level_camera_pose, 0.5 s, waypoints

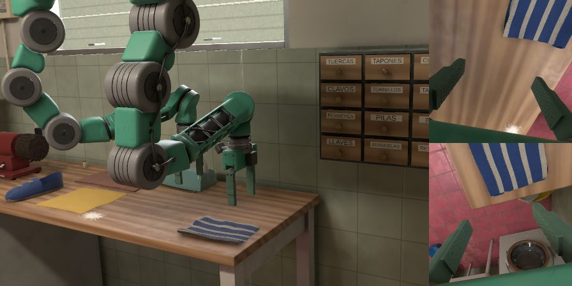R 54 439 1378, 0 100 1, 54 0 84, 93. L -101 437 1612, 0 100 0, -55 0 -84, 104. Base. Camera 579, -1 20 98, 100 5 0
R514610595500600501554500584093 L475609653500600500445500416104 B500500500

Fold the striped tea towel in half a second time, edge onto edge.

R513608593500600500554500584093 L474608653501600500446500416104
